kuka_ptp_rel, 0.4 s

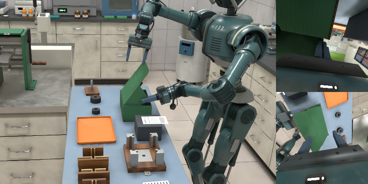R joints 108 15 -100 84 -83 85 -6, 513 -31 1137, 19 -4 -98, 94 -27 19, 70. L joints 58 36 -104 114 -26 -72 100, 493 67 961, 94 -21 -28, 22 97 3, 2. Torso joints 483. Base. Camera 1056 1581 1656, -31 -88 -37, -95 31 4

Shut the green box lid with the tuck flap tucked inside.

R: PTP_REL {A1 -1.66, A2 -1.58, A3 0.18, A4 -4.39, A5 1.02, A6 0.48, A7 -7.33}
L: GRIP(0.2)
